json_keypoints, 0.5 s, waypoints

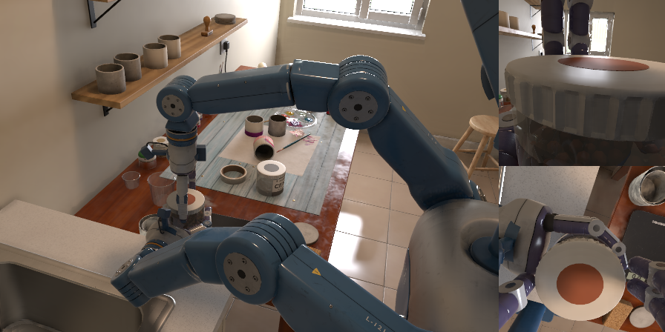R 625 -130 282, -1 0 -100, 37 -93 0, 87, tips 0 -53 145, 12 51 146, -12 51 147. L 631 -168 230, 0 -100 0, -100 0 0, 34, tips 0 40 144, 12 -10 145, -12 -12 146. Camera 293 522 832, 24 -81 -53, -95 -32 5
{"right": {"points": [626.4, -129.1, 402.2, 605.6, -80.0, 282.2, 645.1, -179.2, 282.2], "thumb": [0.0, -52.6, 145.2], "index": [11.5, 51.3, 146.3], "middle": [-11.5, 51.3, 146.8]}, "left": {"points": [630.6, -48.2, 229.7, 603.8, -168.2, 229.8, 657.3, -168.2, 230.0], "thumb": [0.0, 39.7, 143.8], "index": [11.5, -10.1, 144.8], "middle": [-11.5, -11.8, 145.7]}}

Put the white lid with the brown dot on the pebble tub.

{"right": {"points": [626.0, -128.4, 397.4, 574.1, -113.3, 277.7, 675.9, -145.2, 277.0], "thumb": [0.0, -52.2, 145.2], "index": [11.5, 52.1, 146.1], "middle": [-11.5, 51.8, 146.9]}, "left": {"points": [630.6, -48.1, 229.9, 611.0, -168.1, 229.9, 650.0, -168.1, 230.1], "thumb": [0.0, 19.4, 141.7], "index": [11.5, 8.6, 137.5], "middle": [-11.5, 8.6, 138.4]}}
